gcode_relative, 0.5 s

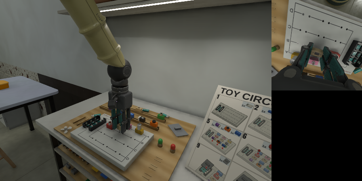R 684 -482 875, 0 0 -100, 46 89 0, 33. Camera 197 -602 1213, 93 12 -35, 13 -99 1

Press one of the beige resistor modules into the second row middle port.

G91 G1 X0.0 Y0.3 Z-8.5 A0.0 B0.0 C0.0 S24.2
